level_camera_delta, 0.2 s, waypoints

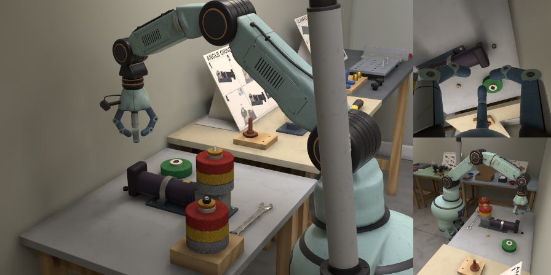R -209 570 1477, 0 100 0, -12 0 99, 35, tips 0 -31 135, 20 12 132, -20 12 132. Base. Camera 747, -1 36 93, 100 2 0

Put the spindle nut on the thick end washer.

R477527514500512501498t500506498i502501501m499500501 B500500500
